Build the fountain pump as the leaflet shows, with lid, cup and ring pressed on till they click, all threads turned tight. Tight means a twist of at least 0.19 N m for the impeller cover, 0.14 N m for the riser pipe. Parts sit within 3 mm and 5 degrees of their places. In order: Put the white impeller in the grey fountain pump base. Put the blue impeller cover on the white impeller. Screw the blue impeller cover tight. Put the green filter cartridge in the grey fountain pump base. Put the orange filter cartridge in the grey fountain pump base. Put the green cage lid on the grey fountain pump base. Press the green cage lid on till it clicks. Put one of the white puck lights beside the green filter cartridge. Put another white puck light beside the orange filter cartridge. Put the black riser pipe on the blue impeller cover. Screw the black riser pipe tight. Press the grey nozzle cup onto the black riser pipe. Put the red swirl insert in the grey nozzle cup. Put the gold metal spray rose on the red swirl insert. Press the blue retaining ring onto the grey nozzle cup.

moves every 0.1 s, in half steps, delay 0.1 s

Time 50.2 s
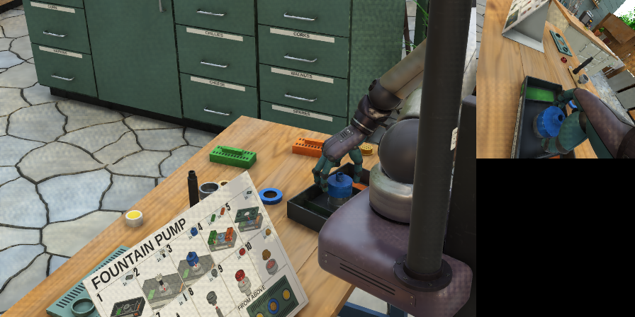C530 R551733625500600501408500461069t515505624i524588625m507589625r490540566l479539559e614617590

R499498502498364499500
R497498503499364498500
R497498503501362498500
R495498503501362498500
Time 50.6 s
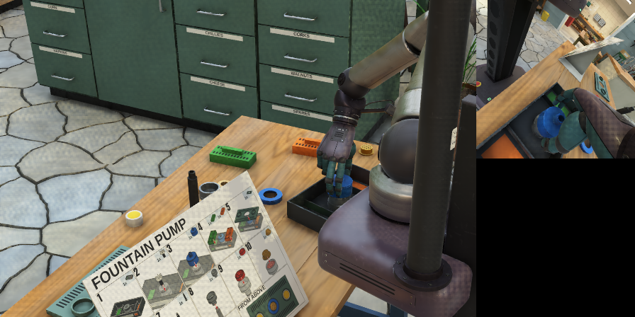C530 R551733625500600500465500406069t515505624i524588625m507589625r490540566l479539559e602623600

R496496501500362500500
R496496501500364500500
R496496501501388498500
R496498501501430498500
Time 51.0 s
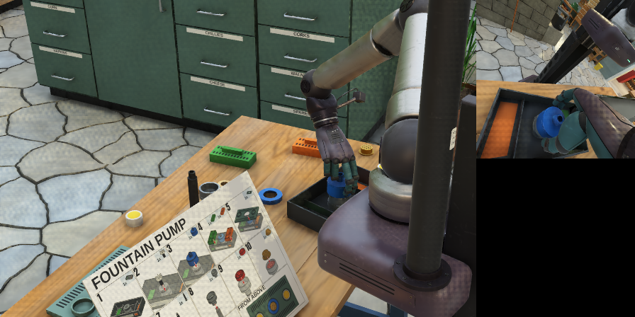C530 R551733626499600500543500410069t515505624i524588625m507589625r490540566l479539559e588624605

hold
hold
R498500499500498500500
hold
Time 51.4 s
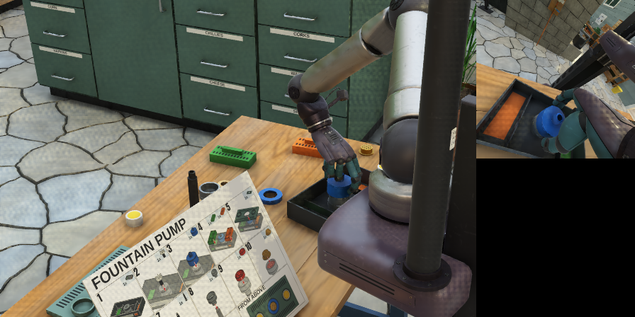C530 R551732626500600500561500421069t515505624i524588625m507589625r490540566l479539559e583623606

hold
R501498498
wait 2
Rt500505500i500495500m500495500
hold
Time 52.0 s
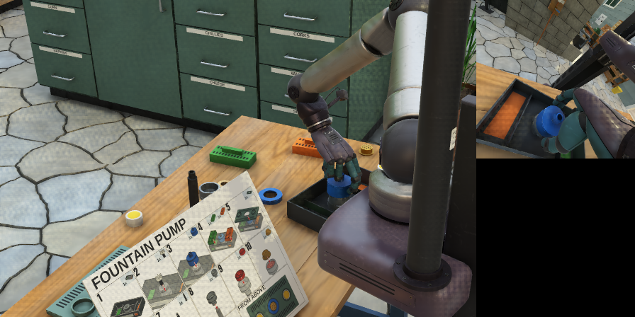C530 R551732626500600500561500421069t515505624i524588625m507589625r490540566l479539559e583623606

Rt500505500i500495500m500495500
Rt500505500i500495500m500495500
Rt500505500i500495500m500495500
Rt500499500i500495500m500495500
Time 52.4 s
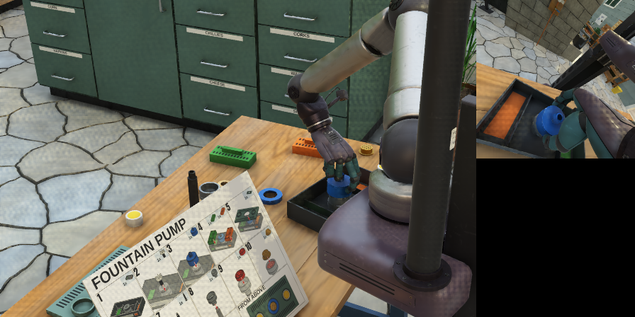C530 R551732626500600500561500421056t515511624i524582625m507582626r490540566l479539559e583623606

Rt500503500i500498500m500498499
Rt501512499i499495500m500495499r500501498l500501498
Rt501521497i499492499m499492498r500500497l500500497
Rt501523497i499490499m499490498
R501500498500524500500t501523496i499488498m500488497r500500497l501500497
R499502496500568500500r500500497
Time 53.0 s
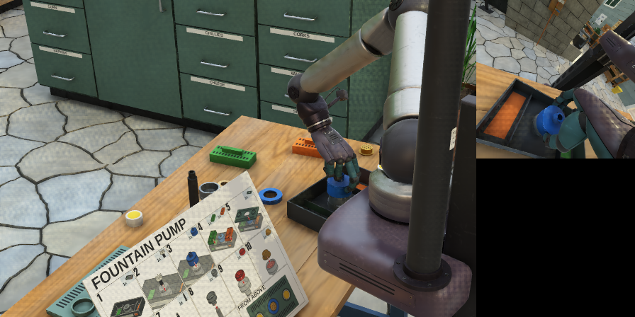C530 R551732626500600500561500421053t515513624i524580625m506581625r490540563l479539557e583623606

R499504496500608500500l501501498e555520495
R499504498500628500500r500500497l500500498
R499504498499636502500
R499502498499638502500m499489498r500501497l500500498
